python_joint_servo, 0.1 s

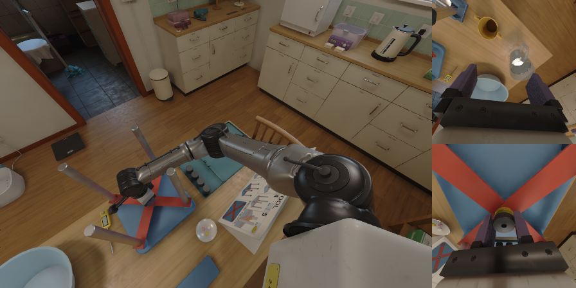R joints 53 30 -74 85 59 -84 156, 536 -159 108, 0 0 -100, 97 -24 0, 37. L joints 66 75 -72 133 82 -90 58, 360 330 310, 0 0 -100, 0 100 0, 94. Torso joints 548. Base. Camera 188 -67 807, 22 -54 -81, -92 -38 0
right.servo_j([0.933, 0.527, -1.289, 1.486, 1.037, -1.461, 2.720])
right.gripper.move(0.037)
left.servo_j([1.157, 1.307, -1.258, 2.330, 1.434, -1.579, 1.006])
left.gripper.move(0.094)
torso.move(0.548)
base.move(0.000, 0.000, 0.000)

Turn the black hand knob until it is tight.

right.gripper.move(0.051)
